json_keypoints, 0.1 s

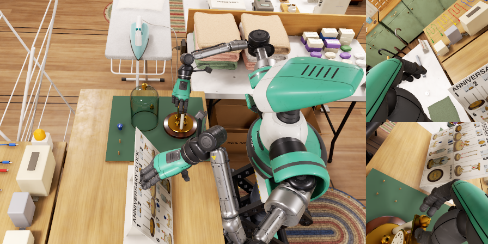R 337 -345 186, 1 0 -100, 17 98 0, 27, tips 15 26 124, 23 68 126, 6 68 125, -10 40 66, -21 39 59. L 436 240 492, 0 0 -100, -100 0 0, 96, tips 15 12 123, 21 -106 124, 4 -106 125, -13 -107 122, -28 -104 102. Base. Camera 473 801 1336, -8 -67 -73, -100 4 7
{"right": {"points": [336.7, -345.2, 306.3, 333.3, -368.6, 186.3, 341.5, -322.2, 186.3], "thumb": [14.7, 25.8, 124.3], "index": [23.5, 67.8, 125.6], "middle": [6.3, 68.0, 125.2], "ring": [-10.0, 40.1, 65.6], "little": [-21.4, 39.2, 59.2]}, "left": {"points": [435.1, 239.7, 612.0, 377.6, 239.5, 491.8, 493.6, 239.5, 492.2], "thumb": [15.0, 12.0, 123.1], "index": [21.1, -105.7, 124.2], "middle": [4.0, -106.2, 125.3], "ring": [-12.5, -106.9, 121.5], "little": [-28.1, -104.4, 102.2]}, "base": [0.0, 0.0, 0.000]}

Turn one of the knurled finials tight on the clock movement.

{"right": {"points": [337.7, -344.4, 306.4, 345.6, -367.0, 186.4, 331.0, -321.8, 186.3], "thumb": [14.6, 26.0, 124.4], "index": [23.5, 67.9, 125.6], "middle": [6.1, 68.0, 125.2], "ring": [-10.0, 40.0, 65.7], "little": [-21.2, 39.2, 59.3]}, "left": {"points": [435.7, 240.0, 611.9, 378.1, 239.8, 491.7, 494.1, 239.8, 492.0]}, "base": [0.0, 0.1, 0.000]}
